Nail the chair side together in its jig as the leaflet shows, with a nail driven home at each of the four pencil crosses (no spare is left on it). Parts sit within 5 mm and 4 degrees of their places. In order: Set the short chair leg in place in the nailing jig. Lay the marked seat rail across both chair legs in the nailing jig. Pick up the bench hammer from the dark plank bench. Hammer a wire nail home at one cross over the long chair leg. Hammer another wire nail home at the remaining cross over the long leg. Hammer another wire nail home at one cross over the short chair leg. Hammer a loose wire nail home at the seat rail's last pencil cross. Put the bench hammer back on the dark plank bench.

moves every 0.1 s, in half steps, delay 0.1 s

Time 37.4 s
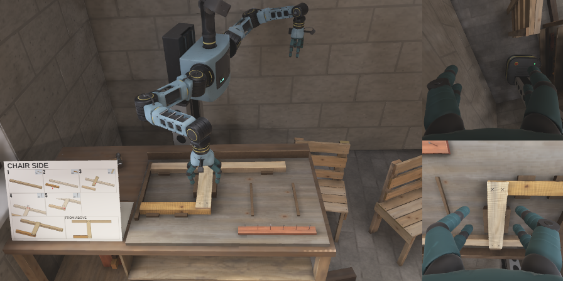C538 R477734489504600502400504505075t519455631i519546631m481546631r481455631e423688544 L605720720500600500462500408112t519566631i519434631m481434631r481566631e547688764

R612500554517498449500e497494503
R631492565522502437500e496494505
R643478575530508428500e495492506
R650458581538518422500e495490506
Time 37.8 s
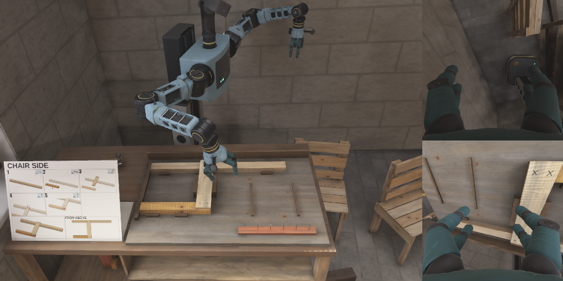C538 R496735497532594511405532504075t519455631i519545631m481546631r481455631e423687544 L605720720500600500462500408112t519566631i519434631m481434631r481566631e547688764

R649438578548530420500e499484504
R641424566558544420500e499486504
R625420541568558424500e499488504
R603426512577572432500e493488508
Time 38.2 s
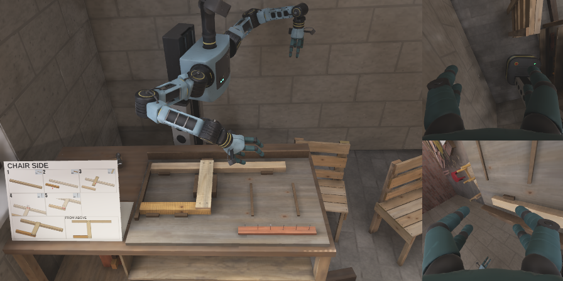C538 R524725511573564524432566531075t519454631i519545631m481545631r481455631e423685545 L605720720500600500462500408112t519566631i519434631m481434631r481566631e547688764

R577448481585586447500e498484506
R546484455594596464500e498486506
R516526445605602482500e498488506
R494550442617606492500e500492503
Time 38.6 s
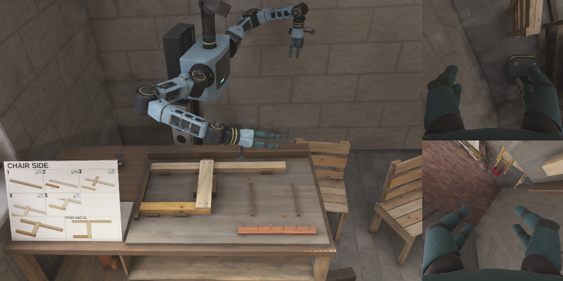C538 R541715508597525498490546588075t519454631i519545631m481545631r481455631e423682546 L605720720500600500462500408112t519566631i519434631m481434631r481566631e547688764

R477548441626610497500e504486501
R466540447625614502500e511482496
R454540471621612509500e515476495
R444548507615606517500e516476493
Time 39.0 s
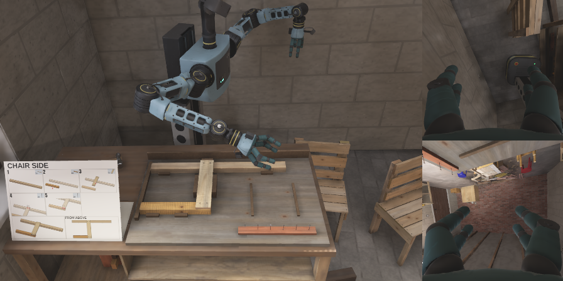C538 R537723497581541459553476581075t519454631i519545631m481545631r481455631e424679546 L605720720500600500462500408112t519566631i519434631m481434631r481566631e547688764

R434554549608596524500e519476493
R428554584599586532500e519476493
R425546607590574540500e519478493
R424534619579562544500e519482493
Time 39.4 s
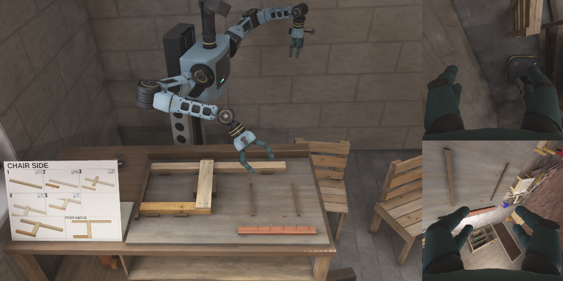C538 R527732503551575458586453521075t519454631i519545631m481545631r481455631e426675545 L605720720500600500462500408112t519566631i519434631m481434631r481566631e547688764

R427518619567550544500e516488493
R433506612556540542500e514490493
R441496597546530539500e514492493
R449492578535522533500
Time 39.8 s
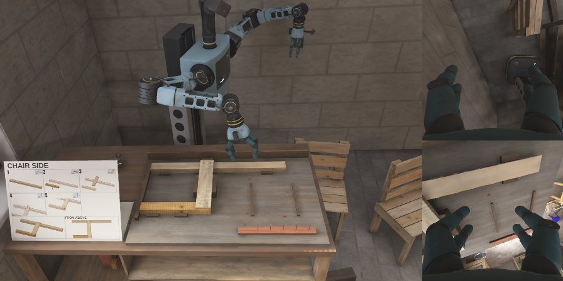C538 R512736526515598486594481471075t519454631i519545631m481545631r481455631e429672544 L605720720500600500462500408112t519566631i519434631m481434631r481566631e547688764

R462492557526514525500
R476494535515508516500
R489496516
R495498506
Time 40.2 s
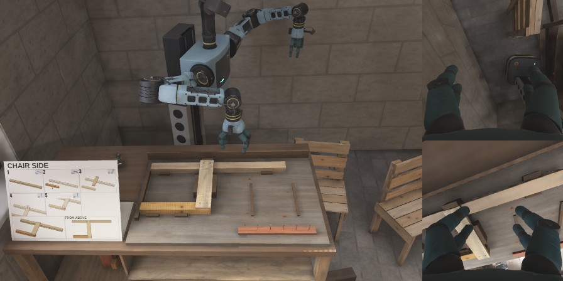C538 R506735536501600499593499462075t519455631i519545631m481545631r481455631e430671544 L605720720500600500462500408112t519566631i519434631m481434631r481566631e547688764

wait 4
R497500500
hold
hold
R497500500
B500500498
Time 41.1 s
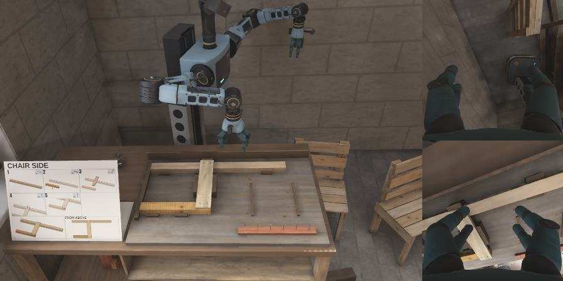C538 R505735536500600500593500462075t519455631i519545631m481545631r481455631e430671544 L605720720500600500462500408112t519566631i519434631m481434631r481566631e547688764

B501501492
B502501484
B503501475
R498500499 B503502467
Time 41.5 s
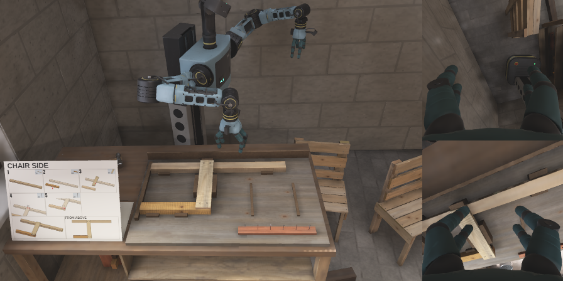C538 R502735535500600500591500459075t519455631i519545631m481545631r481455631e428671545 L608720716500600500459500409112t519566631i519434631m481434631r481566631e550688762

B504503460
B505503454
B506503447
B506503441
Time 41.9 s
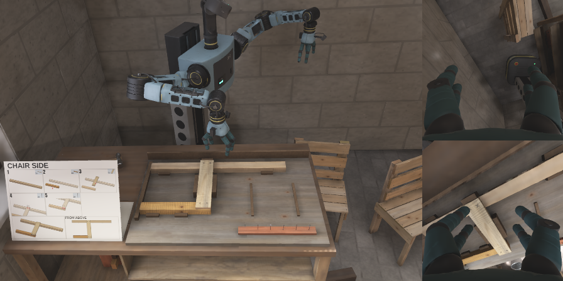C538 R488735533500600500585500448075t519455631i519545631m481545631r481455631e417671552 L617720699500600500447500415112t519566631i519434631m481434631r481566631e564688753

B507504435
B508504430
B508504426
B508504424
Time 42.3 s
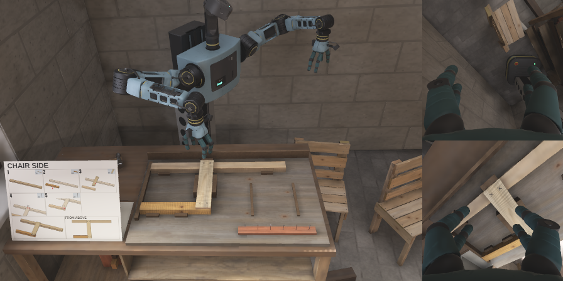C538 R466735532500600500573500431075t519455631i519545631m481545631r481455631e401671565 L626720669500600500431500427112t519566631i519434631m481434631r481566631e584688734

B509505421
B509505419
B509505418
B509504418
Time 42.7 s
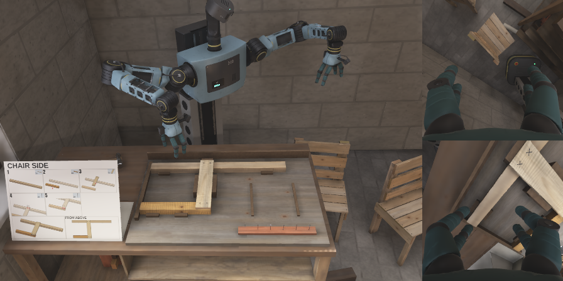C538 R438735539500600500551500414075t519455631i519545631m481545631r481455631e382671591 L628720627500600500414500449112t519566631i519434631m481434631r481566631e607688697

B509504418
B508504420
B508505423
B508505426
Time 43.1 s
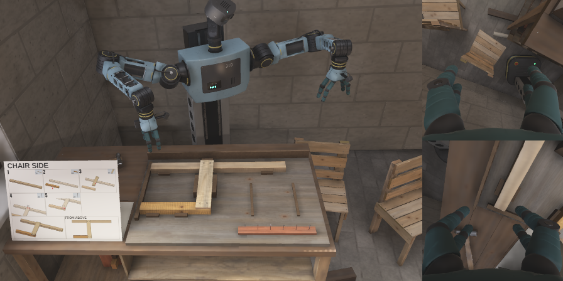C538 R417735550500600500532500405075t519455631i519545631m481545631r481455631e374671610 L622720595500600500405500468112t519566631i519434631m481434631r481566631e616688672

B508504430
B507503434
B507503440
B506503446
